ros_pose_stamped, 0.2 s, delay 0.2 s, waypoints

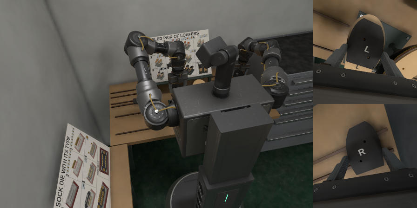R 678 -467 22, 17 -4 -98, -22 -98 0, 82. L 466 64 167, 0 0 -100, 15 -99 0, 83. Base. Camera -545 327 1057, 71 -8 -70, -19 -98 -7
right_pose: {position: {x: 0.6777, y: -0.4674, z: 0.0221}, orientation: {x: 0.990, y: -0.109, z: 0.088, w: 0.010}}
right_gripper: {position: 0.0825}
left_pose: {position: {x: 0.4662, y: 0.0640, z: 0.1672}, orientation: {x: 0.997, y: 0.075, z: -0.001, w: 0.001}}
left_gripper: {position: 0.0828}
base: {forward: 0.0000, left: 0.0000, turn_left: 0.000}

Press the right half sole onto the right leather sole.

right_pose: {position: {x: 0.6772, y: -0.4677, z: 0.0222}, orientation: {x: 0.990, y: -0.106, z: 0.087, w: 0.012}}
right_gripper: {position: 0.0727}
left_pose: {position: {x: 0.4664, y: 0.0639, z: 0.1544}, orientation: {x: 0.997, y: 0.075, z: 0.001, w: 0.001}}
left_gripper: {position: 0.0729}
base: {forward: -0.0007, left: 0.0000, turn_left: 0.000}
